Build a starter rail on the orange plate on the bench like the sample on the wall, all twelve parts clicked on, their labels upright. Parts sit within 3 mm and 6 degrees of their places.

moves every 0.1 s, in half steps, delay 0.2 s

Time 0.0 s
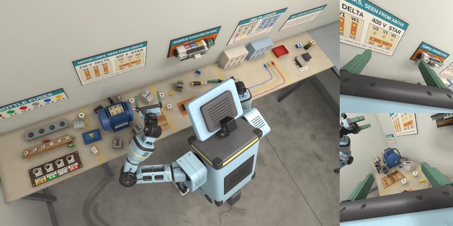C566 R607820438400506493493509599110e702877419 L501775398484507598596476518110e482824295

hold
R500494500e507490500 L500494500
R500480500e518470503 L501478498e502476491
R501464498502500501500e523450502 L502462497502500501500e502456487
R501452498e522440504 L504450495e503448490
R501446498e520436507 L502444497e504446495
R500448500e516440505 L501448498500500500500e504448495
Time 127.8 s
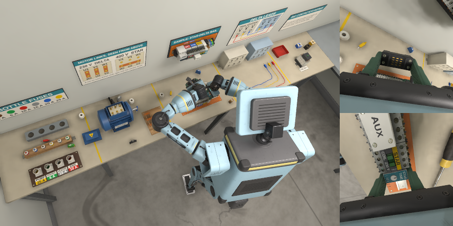C566 R621873451500600500456500590044e688805413 L577825453493569572581462545063e522793365

R502532501
R502536501
R502538501
R502534501
R502518501
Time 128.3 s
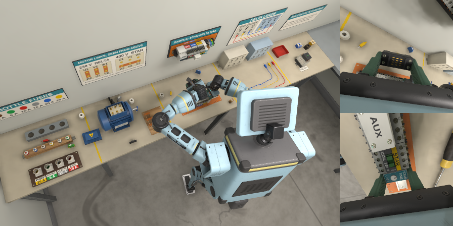C566 R621873451501600500456500590044e686805413 L578825452493569572581462545063e522793364

R502500501
R500496500
hold
hold
hold
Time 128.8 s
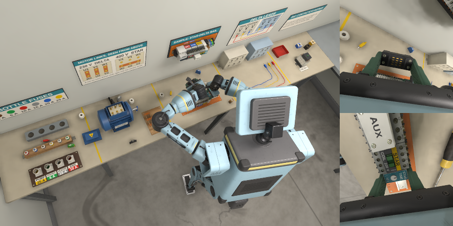C566 R621873451501600500456500590044e687805413 L577825453493569572581462545063e522793365

R500500500500500500500
hold
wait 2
R500500500500500500512
hold
hold
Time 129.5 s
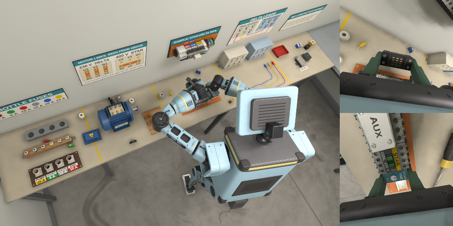C566 R621873451501600500456500590044e687805413 L577825453493569572581462545063e522793364

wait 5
R498502499
hold
hold
hold
R503478500
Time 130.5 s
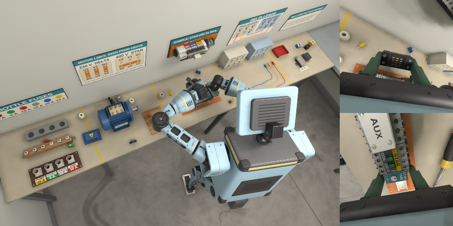C566 R620873451501600500456500590056e687805413 L577825453493569572581462545063e522793365

R507454500
R513448500
R519456492502500501500 L504502501
R532470484509502504500 L523506502496494495500
R544482478517504508500 L545508506493490490500
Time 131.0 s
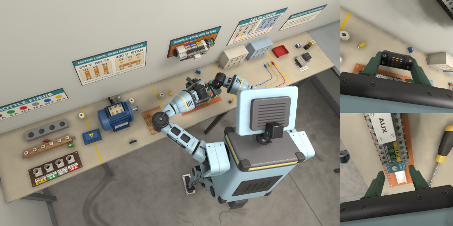C566 R623864451500600500456500590056e690801415 L577825453493569572581462545063e522793364

R554492475522506511500 L562510511492486487500
R556494472526508515500 L569512511493484480500
R556494469530508517500 L570512510494482475500
R558494466533508519500 L576510512497480468500e545514541
R565494463538508523500 L586514515501476458500e545524536
